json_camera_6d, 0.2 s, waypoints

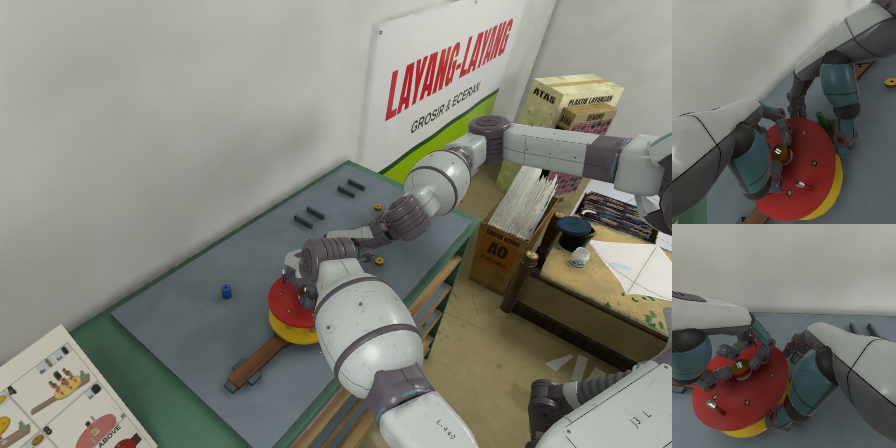R -23 135 1046, -40 90 16, -73 -42 53, 98, tips 20 -2 153, 33 118 154, 9 115 154. L -72 164 988, -7 77 63, 53 56 -63, 6, tips 9 -39 134, 40 -74 135, 9 -55 93. Base. Camera 1677, 7 -78 -63
{"right": {"position": [-0.023, 0.135, 1.046], "rotation": [-0.551, -0.094, -0.829, -0.732, -0.422, 0.534], "gripper": 0.098, "thumb": [0.020, -0.002, 0.153], "index": [0.033, 0.118, 0.154], "middle": [0.009, 0.115, 0.154]}, "left": {"position": [-0.072, 0.164, 0.988], "rotation": [0.844, -0.290, 0.451, 0.532, 0.563, -0.632], "gripper": 0.006, "thumb": [0.009, -0.039, 0.134], "index": [0.040, -0.074, 0.135], "middle": [0.009, -0.055, 0.093]}, "base": [0.000, 0.000, 0.000]}

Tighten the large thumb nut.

{"right": {"position": [-0.025, 0.136, 1.044], "rotation": [-0.555, -0.097, -0.826, -0.727, -0.425, 0.539], "gripper": 0.095, "thumb": [0.023, -0.001, 0.154], "index": [0.034, 0.116, 0.154], "middle": [0.009, 0.114, 0.154]}, "left": {"position": [-0.074, 0.165, 0.988], "rotation": [0.843, -0.293, 0.451, 0.534, 0.556, -0.637], "gripper": 0.009, "thumb": [0.006, -0.036, 0.134], "index": [0.043, -0.078, 0.135], "middle": [0.009, -0.055, 0.093]}, "base": [0.000, 0.000, 0.000]}
